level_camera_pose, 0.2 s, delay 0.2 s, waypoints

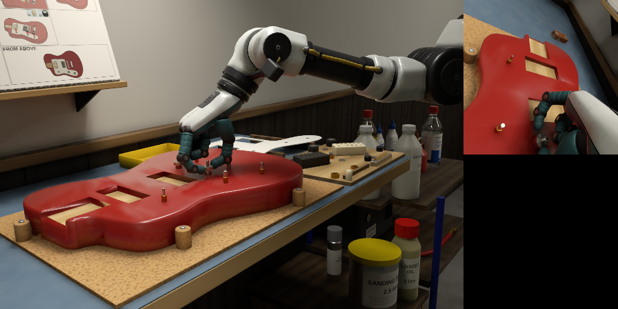R -50 204 711, 0 100 0, -95 0 -31, 7, tips 9 31 106, 29 61 108, 7 45 69, -10 41 63, -22 41 56. Base. Camera 258, -1 24 97, 100 4 0
R488551428500600500405500469007t500500500i500500500m500500500r500500500l500500500 B500500500

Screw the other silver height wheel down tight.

R487551428500600500405500468000t503509499i496491497m500500499 B501500500
